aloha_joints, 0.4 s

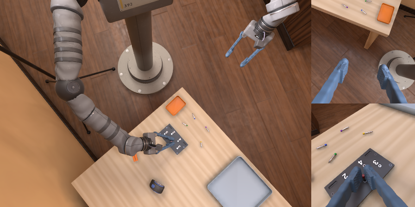R joints 85 22 -125 56 -14 42 -106, 702 -47 43, 21 76 -62, 96 -27 0, 4. L joints 42 78 -27 124 129 -102 18, 441 328 246, 24 -34 -91, -82 -57 0, 60. Camera 637 -111 1053, -14 5 -99, 32 95 0
[0.738, 1.356, -0.467, 2.156, 2.248, -1.775, 0.317, 0.48, 1.484, 0.379, -2.179, 0.973, -0.246, 0.736, -1.849, 0.04]

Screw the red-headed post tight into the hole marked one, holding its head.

[0.739, 1.355, -0.468, 2.154, 2.248, -1.776, 0.316, 0.48, 1.587, 0.442, -2.268, 1.423, 0.045, -0.127, -1.330, 0.00]
